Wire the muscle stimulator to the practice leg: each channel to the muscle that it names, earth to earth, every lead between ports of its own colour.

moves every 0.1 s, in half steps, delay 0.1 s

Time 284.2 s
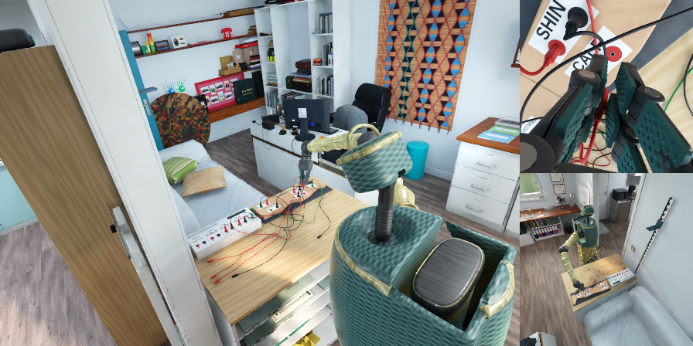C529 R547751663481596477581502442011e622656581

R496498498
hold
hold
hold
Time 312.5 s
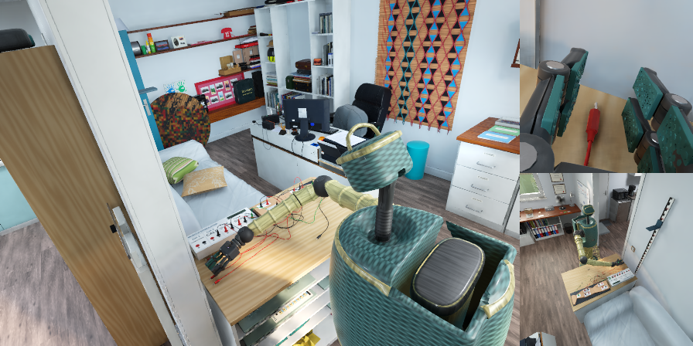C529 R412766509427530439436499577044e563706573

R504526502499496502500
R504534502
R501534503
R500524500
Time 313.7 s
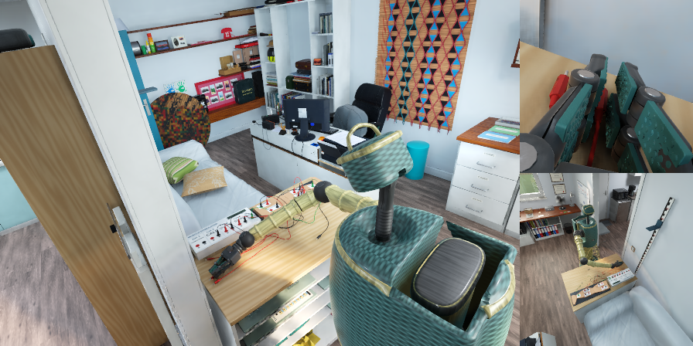C529 R412775509428529437434499575011e563713571

hold
hold
R500494504505496496500
R502482505508492493500
R504464509514484487500
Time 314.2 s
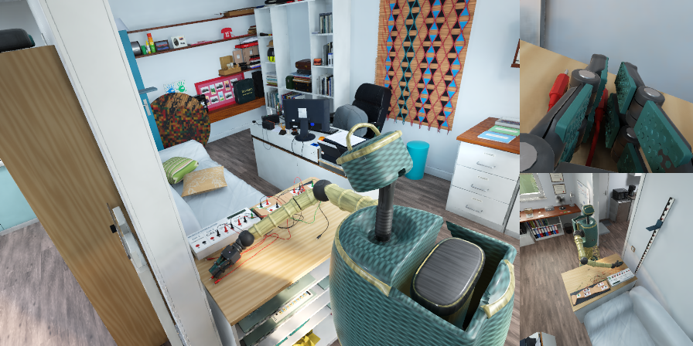C529 R412774510429531436433499574011e562711571

R508450514517476482500
R508446523521474479500e452366487
R506450526524474481500e455378478
R506452531526472482500e453388469
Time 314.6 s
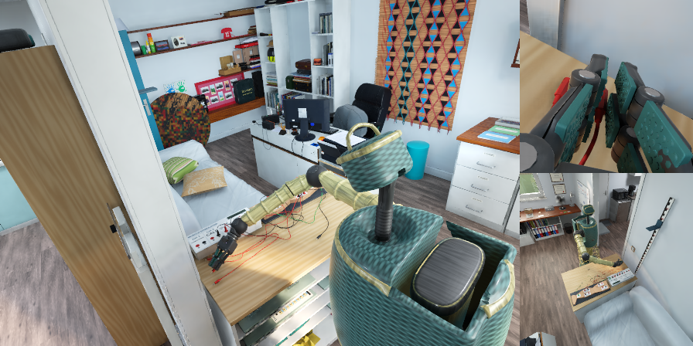C529 R414763514447550431420499560011e552682569

R505454532526472482500e453404465
R502454533526474482500
R500458534527474485500
R499460536527474488500
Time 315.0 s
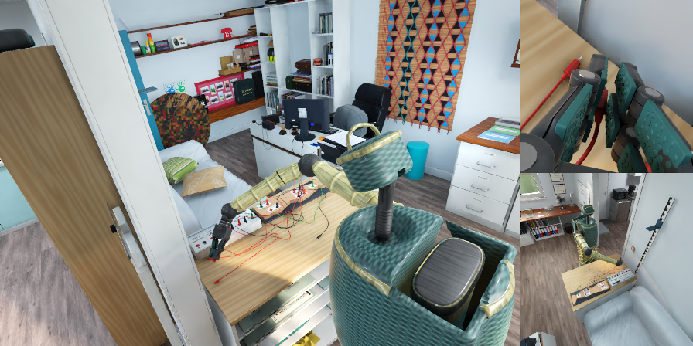C529 R415754521465565433411499545011e545667564

R496462537527474488500
R493464537527474488500
R492468539528472490500
R489470540529472493500
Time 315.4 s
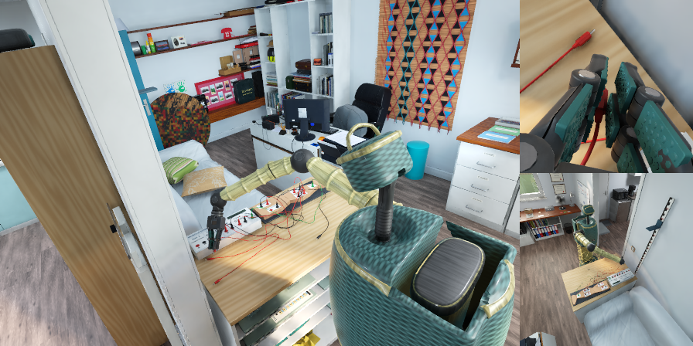C529 R414746529483580442404499527011e536656555

R487472541531474494500
R482472540530474496500
R479476539530474496500
R476480539529474498500e458498456
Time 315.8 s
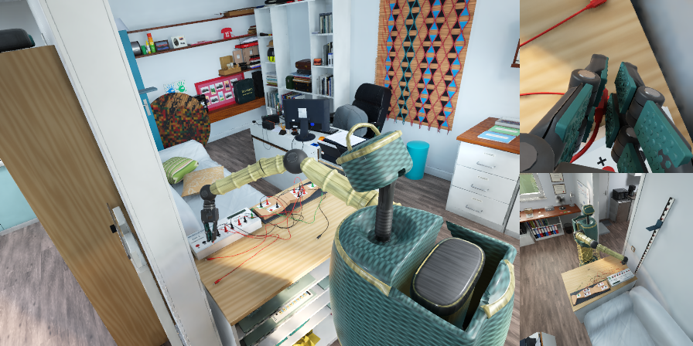C529 R411740538496591458400499507011e527650545

R473482540530474499500e461502458
R470484538531474501500e462500456
R466488534530474503500
R462492532529474505500
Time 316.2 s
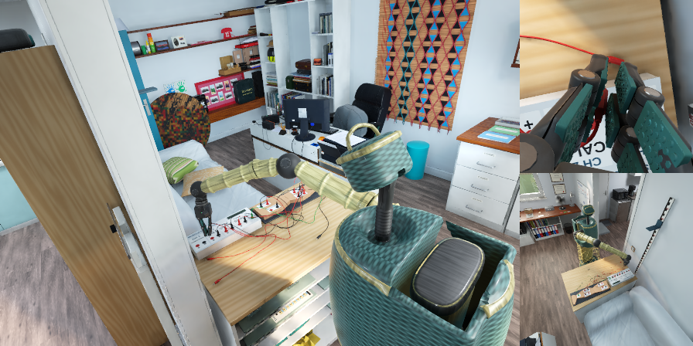C529 R405737547503598478401500488011e519650536

R459498530529472505500
R454504525530472507500
R452510521529474509500
R452516512528474511500
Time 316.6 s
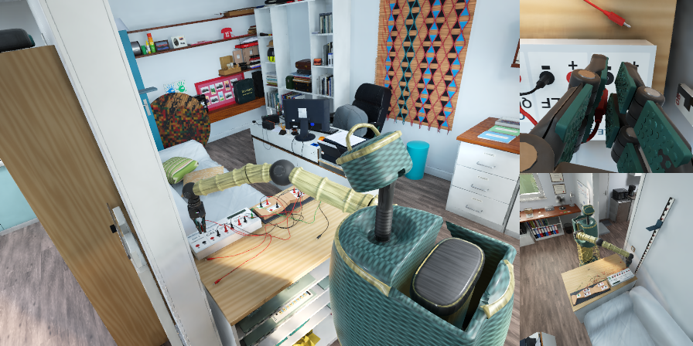C529 R396736553501600500405501468011e511652526

R454524504528474511500
R462530495527474513500
R473534487526476514500
R487526486518480512500
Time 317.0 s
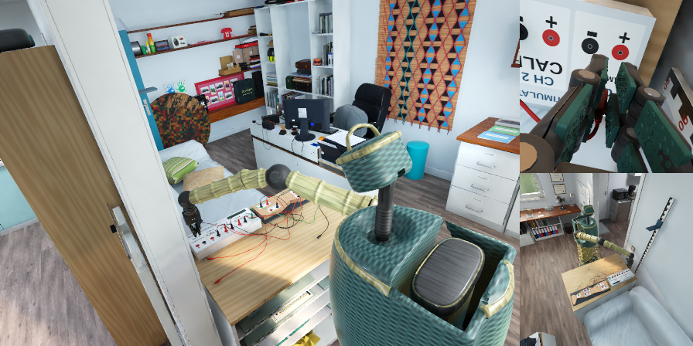C529 R387742554491598518413501451011e506654520

R496516486511486509500
R499508493
R500504496502498501500
R500500500e503502506
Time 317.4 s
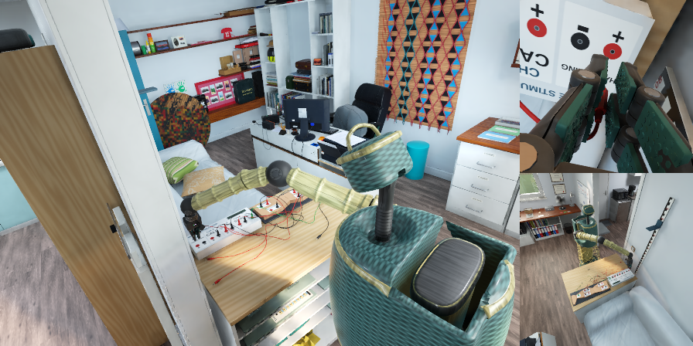C529 R386745552485596525417501444011e507649519

hold
hold
hold
R503518486502500501500
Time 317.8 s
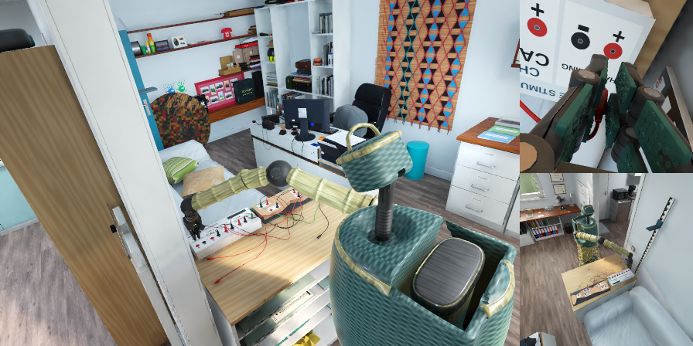C529 R386745552484596525417501444011e507649519

R508534477504500502500
R506542481
R502538492
R501528498
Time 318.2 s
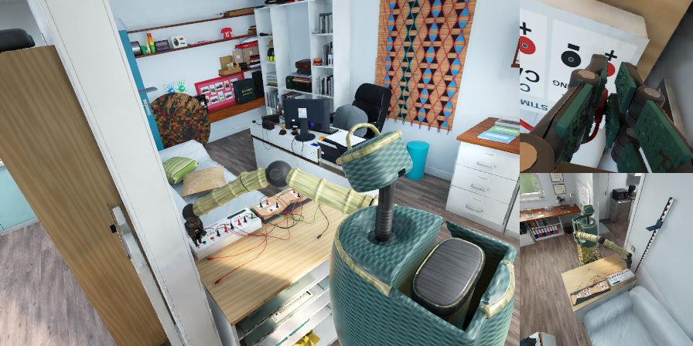C529 R387752548484595527417501444011e506649518

R502516501
hold
R501500498
R500500500
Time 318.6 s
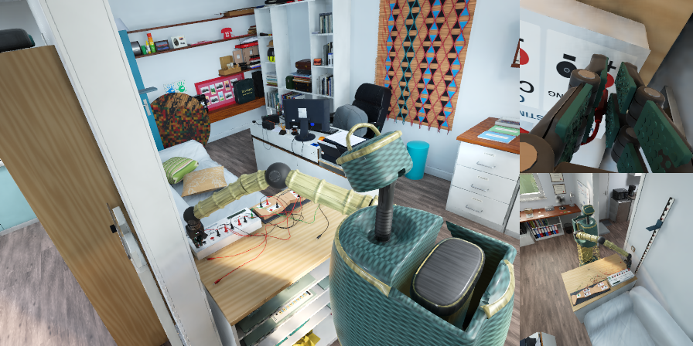C529 R387755548484595526417501444011e506651518

hold
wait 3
R498500499
R497504501
R497508501
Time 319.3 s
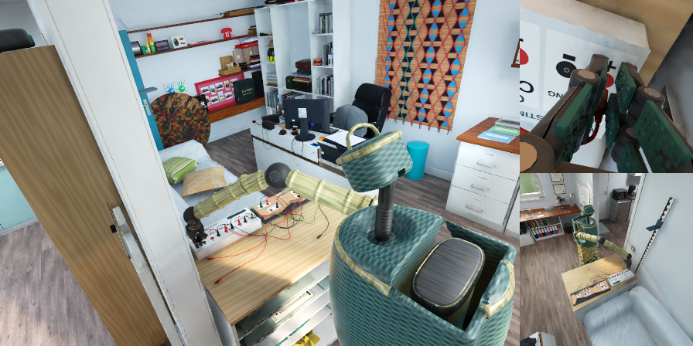C529 R387755548484595526417501444011e506651518

R499510502498500499500
R502510501496500498500
hold
hold
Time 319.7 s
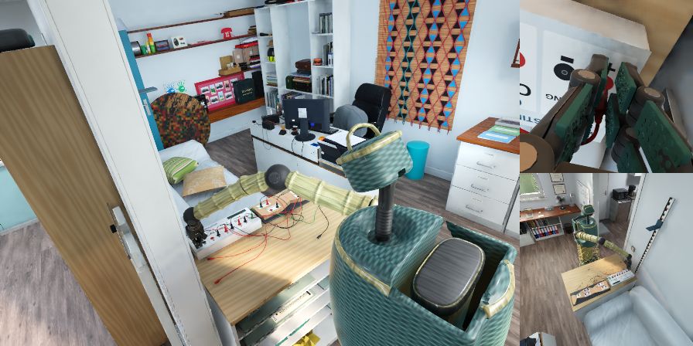C529 R387757549484595525417501444011e505653518

hold
R500524500496500498500
R500544500
R500542500497500496500e496536507
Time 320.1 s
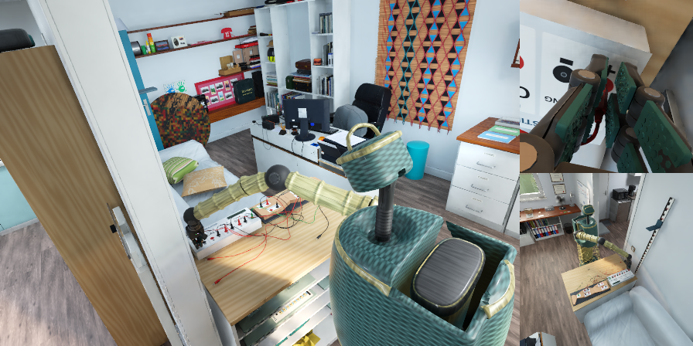C529 R387758549485596524417501444011e505655519

R500536500
R500536500
R500532500
R501514498
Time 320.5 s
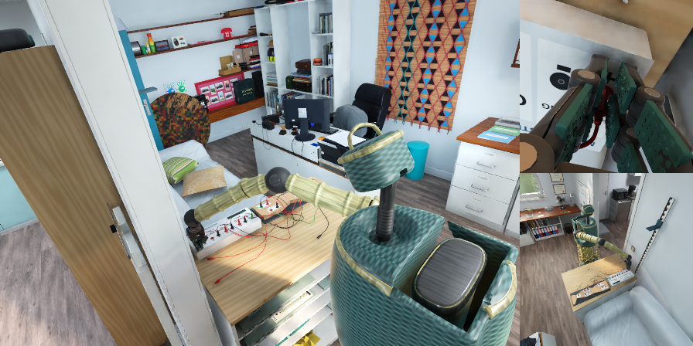C529 R387760549485596525417501445011e504658519

R496504503501500498500
hold
hold
R496504503504500500500
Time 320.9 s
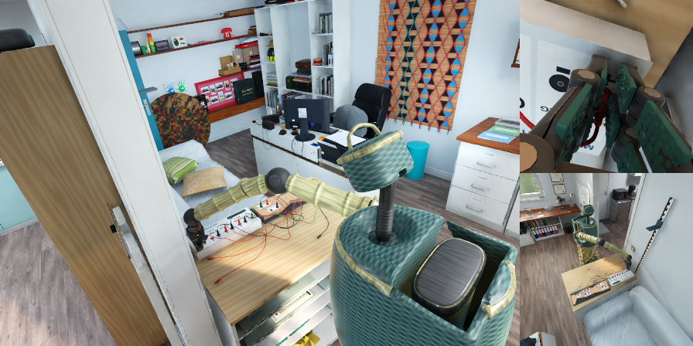C529 R387760549486596522417501444011e505658520

hold
R495504504
R497502501501500498500
hold
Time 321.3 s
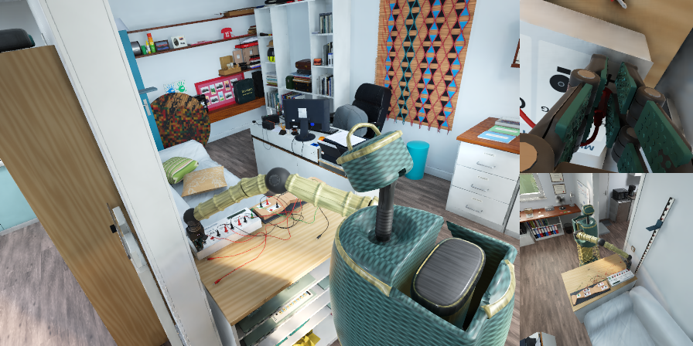C529 R387760549487597522417501444011e505658520

R498502499
hold
hold
R497496501
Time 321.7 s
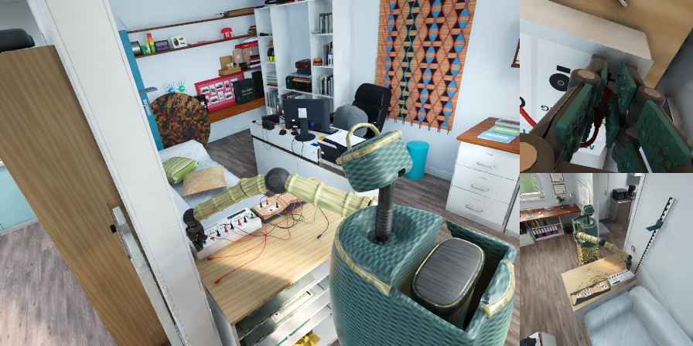C529 R387760549487596523417502444011e505658519

R497490501500502500500
R497488501
hold
hold
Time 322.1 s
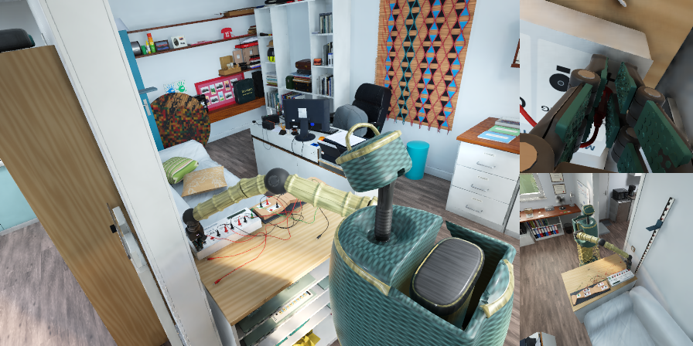C529 R387760549488597522416502445011e504658519

R498488499501500503513
hold
hold
R500498500
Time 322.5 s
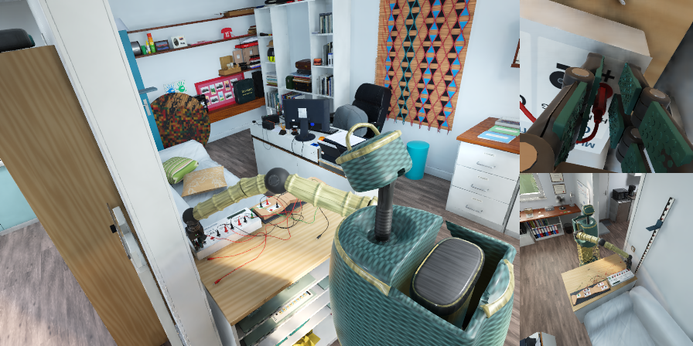C529 R387759549487597522416501445024e505657519

hold
hold
hold
R504488502
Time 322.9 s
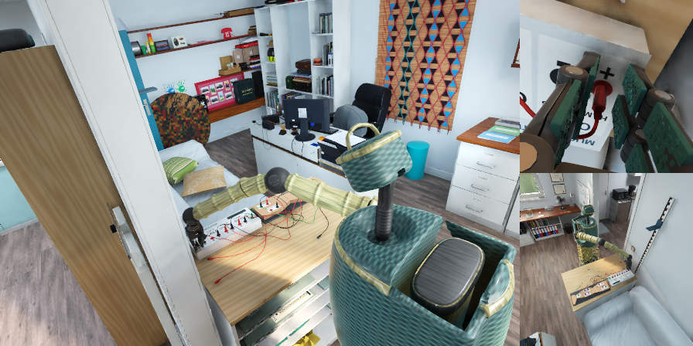C529 R387759549487596523416501445024e505657519

R507474504498502499500
R513452509493512496500
R517438514488522493540
R521432521484528491540
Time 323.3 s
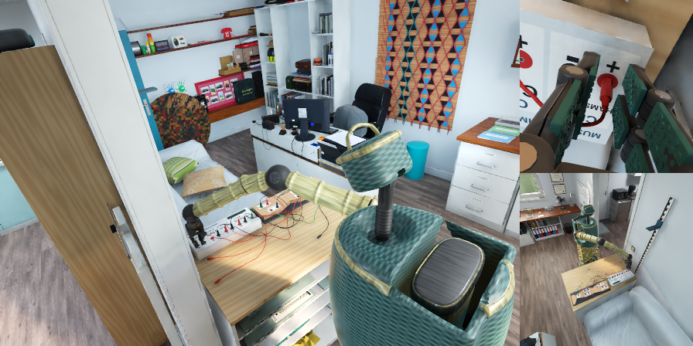C529 R388753550489597521414501448024e506654520

R524436522482530490540
R527438526482532492540e514496519
R531440526481534494536e520496527
R535442528480534496500
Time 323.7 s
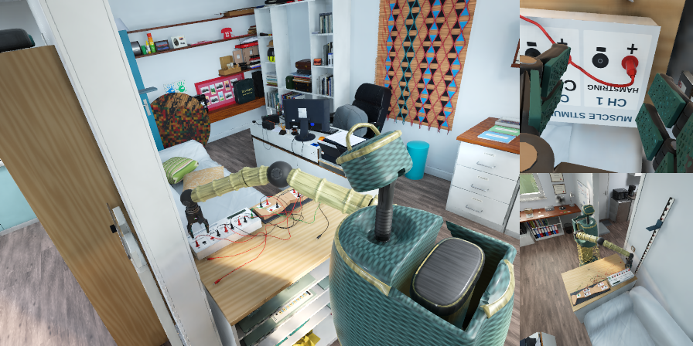C529 R393739554498599511405501468079e508651523

R536446529480532496500
R539446528481532497500
R542450528480532498500
R546450525479532500500
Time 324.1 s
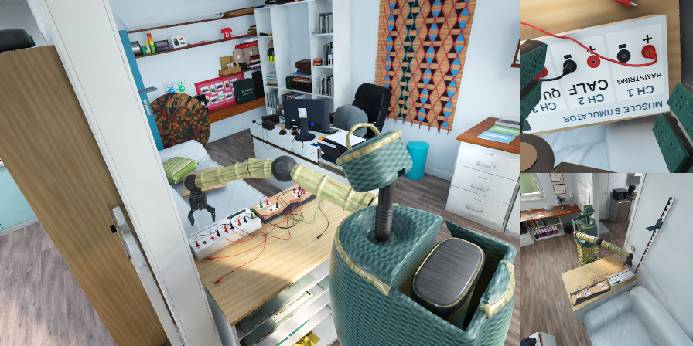C529 R401727561501600496400501493101e514648529

R550452525478532502500
R554454518480532503500
R555456512480532503500
R556458501479532505500e579452551
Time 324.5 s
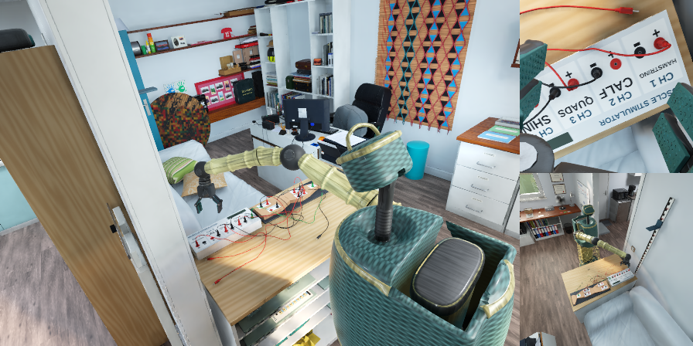C529 R412717566497598482401500517101e526639538

R558462493481532506500e589450549
R559468480480532507500
R555476466480534507500
R546486454482532508500
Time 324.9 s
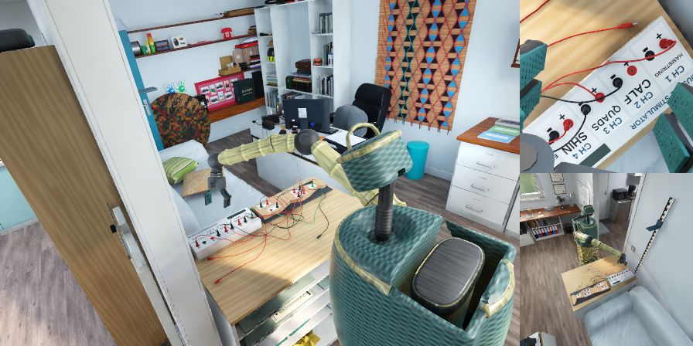C529 R424709564487594470409500541101e544628548

R537496445483532511500
R530508441483532511500e571472521
R524518440484532512500e562480520
R516528442485532515500
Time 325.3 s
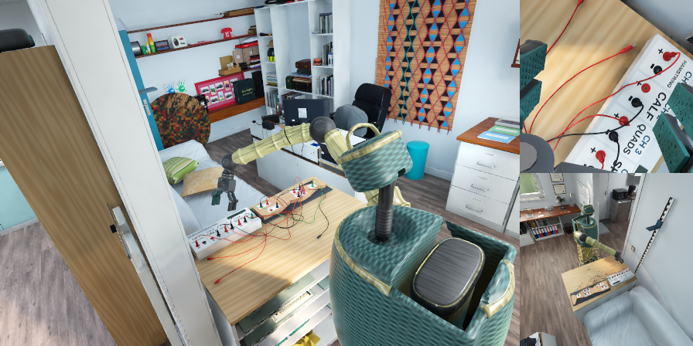C529 R433708553471589463422500562101e561618553

R509534443485532515500
R505542446485532515500
R503548454487532516500
R501550464490532518500
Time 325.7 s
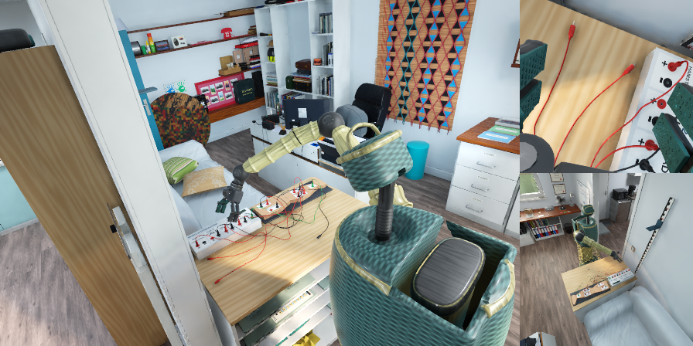C529 R435715541453581464439500579101e570616556

R500548475491532516500
R499534486493524512500
R499522493495514509500
R500510496
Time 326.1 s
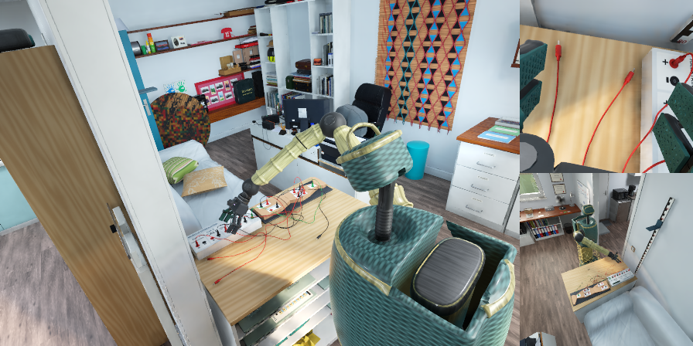C529 R435725535437572471458500591101e572617557

R501504498499502502500
hold
hold
hold
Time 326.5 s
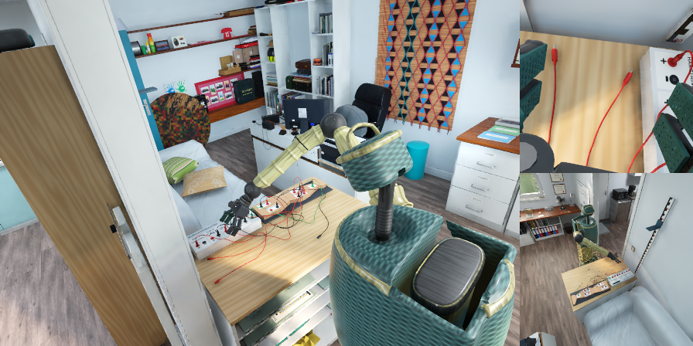C529 R435726535435570472461501592101e573618558

hold
R498500499
R496500498
hold
hold
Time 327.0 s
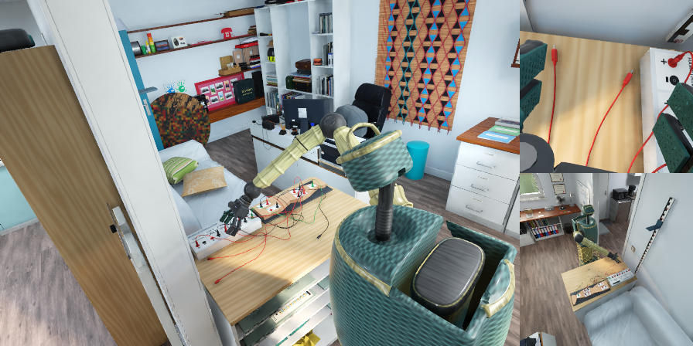C529 R435726535435571472461501592100e572619558

hold
R486512501500504504460
R470526504498506508460
R449548506494512515460
R433562509493516521460
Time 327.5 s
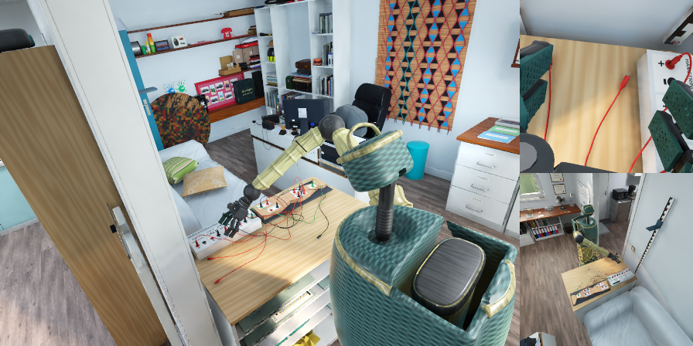C529 R432729535432569473463500593084e570622560

R431574510493518526500
R432576511492520527500
R438580509493520528500
R446582507494520527500e485652528
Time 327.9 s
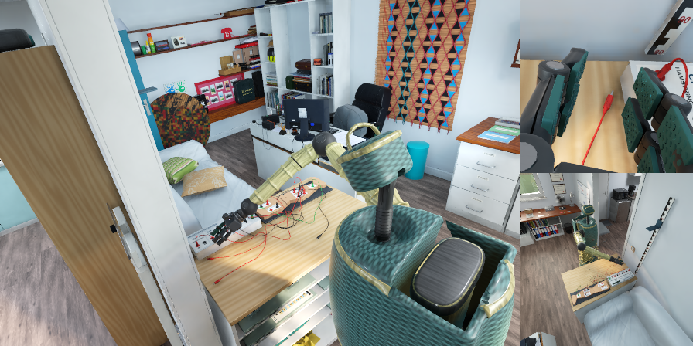C529 R415746537417553480476500597044e562656571

R459582505494520527500e489648519
R471574502496518528500
R487556502498516524500
R499538502498512515500
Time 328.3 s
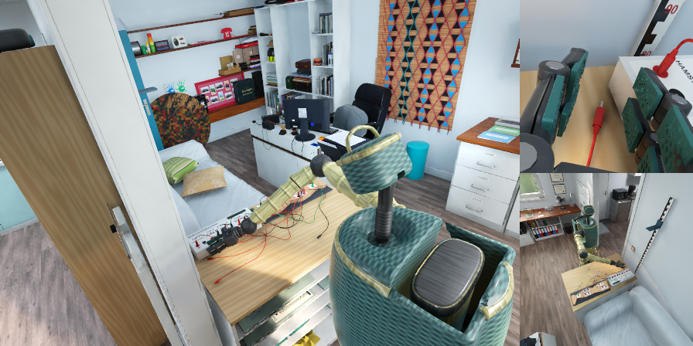C529 R407761538408538489488500599044e561679573

R500518500500506509500
hold
hold
hold
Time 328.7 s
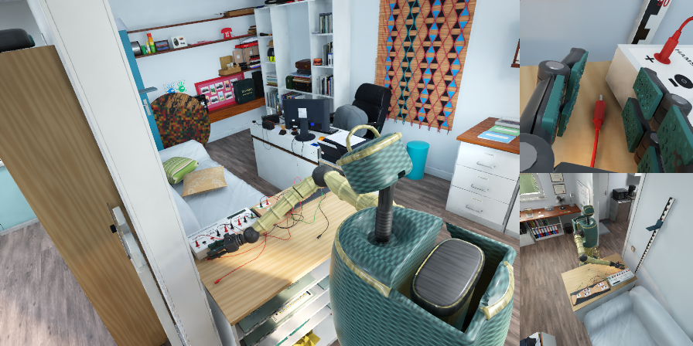C529 R407766538405531494493500600044e563691574

R501500498500500500477
hold
hold
hold
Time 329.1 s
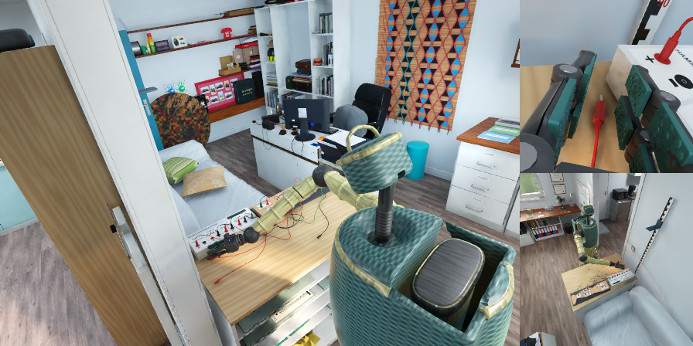C529 R407766538405531494493500600021e563691574

hold
R495506502500498500500
R488516505500496500500
R485518506500496500500
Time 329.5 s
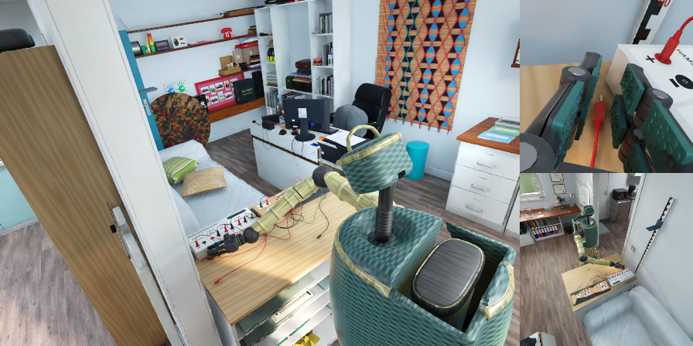C529 R406767538405531493492500600021e563692574

R487516507499496502500
R492520502
R500528500
R500524500
